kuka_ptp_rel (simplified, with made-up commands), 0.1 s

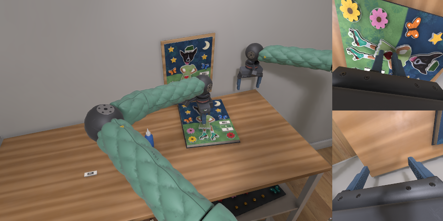R joints 96 39 -101 76 -84 84 -133, 949 -296 82, 0 0 -100, 20 98 0, 99. L joints 100 29 -107 96 99 -74 -38, 808 35 56, -1 -5 -100, 98 -22 0, 21. Torso joints 554. Base. Camera 5 417 835, 76 -19 -63, -29 -96 -7

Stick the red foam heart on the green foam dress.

L: PTP_REL {A1 -0.12, A2 -0.10, A3 0.12, A4 -0.27, A5 0.36, A6 -0.18, A7 0.01}
L: GRIP(16.1)
